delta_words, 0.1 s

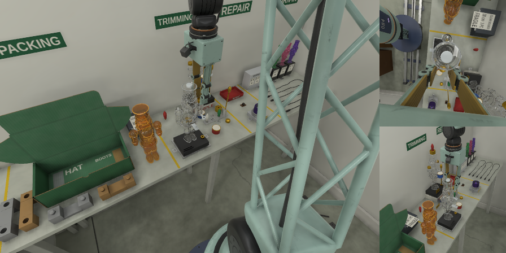R 43 461 625, 0 100 0, -50 0 87, 40. Camera 1486, 0 72 70, 100 0 0

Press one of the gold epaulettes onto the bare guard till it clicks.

R down 2 tipaway 0
